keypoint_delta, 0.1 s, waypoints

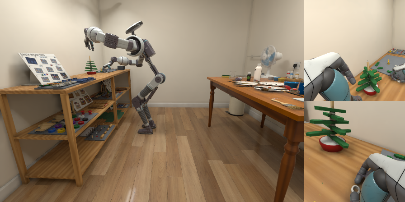R -698 198 2399, 6 93 -37, -99 0 -16, 12, tips 24 35 133, 26 81 135, 9 54 93. L -722 -122 1939, 5 87 49, 81 25 -53, 19, tips 22 -30 153, 23 -85 154, 9 -55 93. Base. Camera 1020, 0 27 96, 100 2 0

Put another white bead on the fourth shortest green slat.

R500500500496501500505501502t500502500i501493500m500500500 L499500500498499502506501498t500500500i500500500m500500500 B499500500
